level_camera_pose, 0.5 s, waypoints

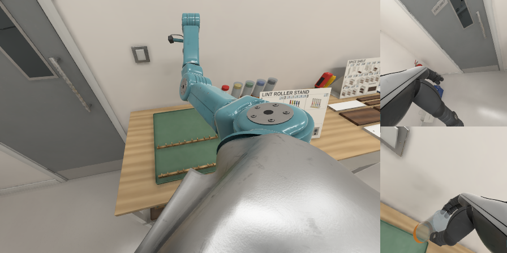R -15 271 741, 0 100 0, -2 0 100, 50, tips 16 13 124, 21 78 125, 4 78 125. L -536 91 -141, 0 100 0, 85 0 -53, 96, tips 15 12 123, 21 -106 124, 4 -106 125. Base. Head -58 46. Camera 620, 0 72 70, 100 0 0
R496568435500600500498500600050t500500500i500500500m500500500 L366523215500600500585500447096t500500500i500500500m500500500 B500500500 E500500

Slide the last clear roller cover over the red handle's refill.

R543560430500600500523500597035t502528495i499483497m501490498
